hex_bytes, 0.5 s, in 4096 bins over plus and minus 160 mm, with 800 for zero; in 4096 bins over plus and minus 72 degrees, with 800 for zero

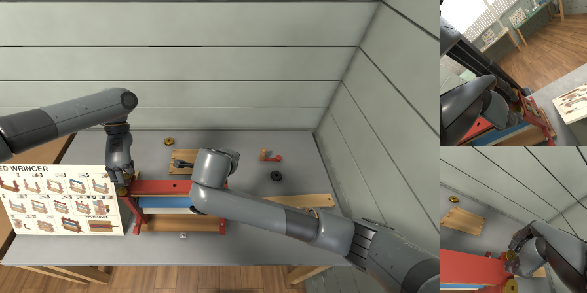R 7 560 352, 0 100 0, 37 0 93, 25, tips 17 25 124, 25 65 124, 6 68 125, -14 43 57. L -294 555 349, 0 100 0, -13 -1 99, 26, tips 18 -28 123, 26 -69 124, 6 -72 124, -13 -42 57. Base. Head 0 50. Camera 851, 0 77 64, 100 0 0

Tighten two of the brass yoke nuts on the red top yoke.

7F87F58018027FC249A078007FE80180181F8068008008008057ED8548057DC7FB7FB7FA25DA287F480D8077FB7FB80680081680980381084E800800800800800
